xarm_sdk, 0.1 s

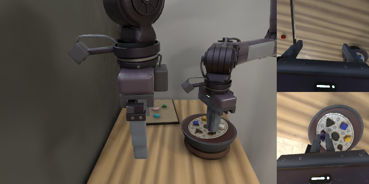R 294 -16 109, 0 0 -100, 31 -95 0, 12. L 486 194 259, 0 0 -100, 0 -100 0, 110. Base. Camera 458 473 461, 10 -90 -42, -99 -8 -7
right.set_servo_cartesian([293.9, -15.9, 109.1, 179.8, 0.2, 18.1])
right.set_gripper_position(95)
left.set_servo_cartesian([486.0, 194.5, 258.8, 179.9, 0.1, 0.0])
left.set_gripper_position(850)
base.move(0.0, 0.0, 0.0)

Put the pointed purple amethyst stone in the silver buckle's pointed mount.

right.set_servo_cartesian([294.6, -16.3, 105.6, 179.8, 0.3, 18.6])
right.set_gripper_position(0)
left.set_servo_cartesian([486.0, 194.3, 258.8, 180.0, 0.2, 0.0])
